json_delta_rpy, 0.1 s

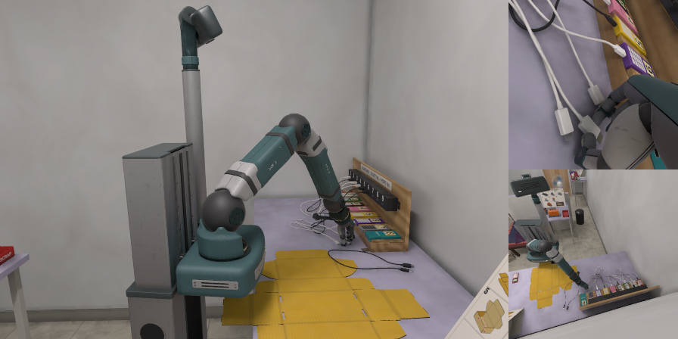R 442 488 -3, 12 -6 -99, 49 87 1, 5, tips 18 32 107, 18 60 108, 7 44 64. Base. Camera 264 -845 580, -14 97 -20, 99 14 -3

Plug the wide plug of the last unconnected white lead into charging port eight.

{"arm": {"position": {"x": 4.3, "y": -0.8, "z": 0.0}, "rotation": {"roll": -1.6, "pitch": -4.1, "yaw": 5.0}, "grip": 0.00, "middle": {"middle_x": 0.0, "middle_y": 1.0, "middle_z": -1.5}}}
